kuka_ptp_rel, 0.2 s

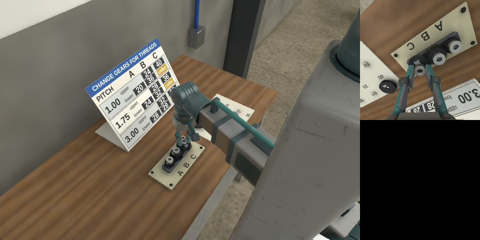R joints -73 90 48 48 0 -90 -167, 215 530 82, 0 0 -100, -86 51 0, 25. Torso joints 680. Camera -281 200 833, 56 39 -73, 58 -82 1

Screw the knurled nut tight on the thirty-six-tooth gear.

PTP_REL {A1 -0.02, A2 0.00, A3 0.0, A4 0.0, A5 -0.08, A6 0.01, A7 22.98}
GRIP(14.8)
